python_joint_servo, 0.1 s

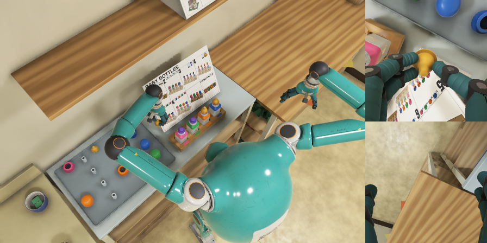R joints 84 146 -58 135 128 -96 -26, 150 -429 281, 0 0 -100, 75 66 0, 126, tips 0 -75 146, 12 74 147, -12 74 147. L joints 105 58 -88 98 -73 81 96, 462 149 163, -1 -1 -100, 81 58 -1, 17, tips 0 17 146, 12 -18 146, -12 -17 147. Torso joints 486. Base. Camera -221 445 1453, 41 -27 -87, -52 -85 2
right.servo_j([1.472, 2.546, -1.009, 2.364, 2.235, -1.667, -0.458])
right.gripper.move(0.126)
right.move_thumb(0.000, -0.075, 0.146)
right.move_index(0.012, 0.074, 0.147)
right.move_middle(-0.012, 0.074, 0.147)
left.servo_j([1.839, 1.008, -1.543, 1.715, -1.278, 1.418, 1.671])
left.gripper.move(0.017)
left.move_thumb(0.000, 0.017, 0.146)
left.move_index(0.012, -0.018, 0.146)
left.move_middle(-0.012, -0.017, 0.147)
torso.move(0.486)
base.move(0.000, 0.000, 0.000)

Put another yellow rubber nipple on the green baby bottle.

right.servo_j([1.473, 2.548, -1.010, 2.364, 2.236, -1.667, -0.459])
left.servo_j([1.880, 0.904, -1.501, 1.740, -1.253, 1.440, 1.665])
left.gripper.move(0.002)
left.move_thumb(0.000, 0.013, 0.144)
left.move_index(0.012, -0.015, 0.145)
left.move_middle(-0.012, -0.013, 0.145)
